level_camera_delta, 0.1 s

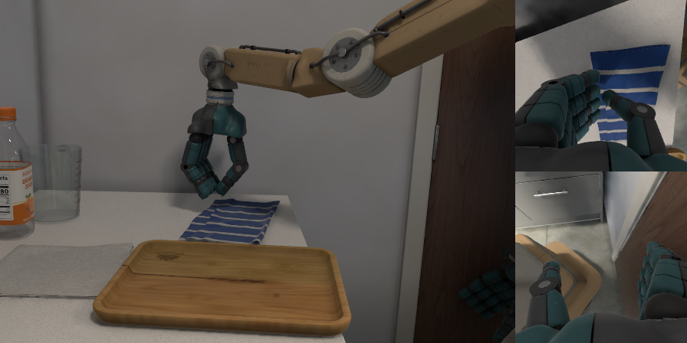R 616 624 1245, -66 75 4, 9 3 100, 156, tips 0 -96 181, 43 93 184, 14 93 184, -14 93 184, -43 93 184. L -84 275 1147, -3 100 2, 98 3 -22, 2, tips 0 15 180, 43 -12 183, 14 -12 183, -14 -12 183, -43 -12 183. Camera 1245, 1 21 98, 100 -3 0

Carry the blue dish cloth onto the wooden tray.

R500500500500500500500 L502497492500490500505t500503500i500498500m500498500r500498500l500498500
